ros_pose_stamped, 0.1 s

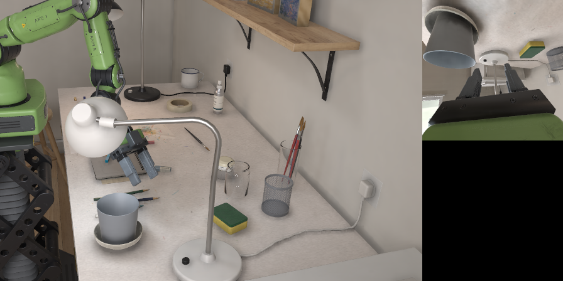R 365 -367 148, 34 -62 -71, 84 54 -8, 52. Camera 162 -1396 764, 31 84 -43, 95 -32 6
pose: {position: {x: 0.3651, y: -0.3668, z: 0.1480}, orientation: {x: 0.428, y: 0.818, z: -0.213, w: 0.319}}
gripper: {position: 0.0515}

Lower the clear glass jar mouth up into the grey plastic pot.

pose: {position: {x: 0.4193, y: -0.3466, z: 0.1496}, orientation: {x: 0.406, y: 0.829, z: -0.197, w: 0.331}}
gripper: {position: 0.0875}
